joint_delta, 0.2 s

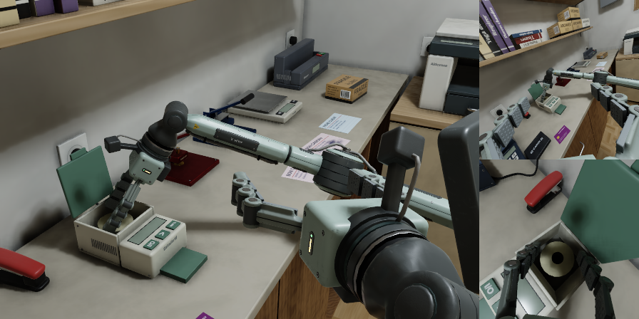R joints 92 12 -62 45 -104 77 -9, 818 -35 77, 45 37 -82, 63 -77 0, 76. L joints 81 57 -2 133 -79 81 29, 365 142 366, 66 -73 -15, -75 -66 -10, 116. Torso joints 200. Camera 223 548 609, 41 -79 -46, -89 -46 0

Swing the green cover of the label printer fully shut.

R524506502516496507534484 L501500499500500500500500
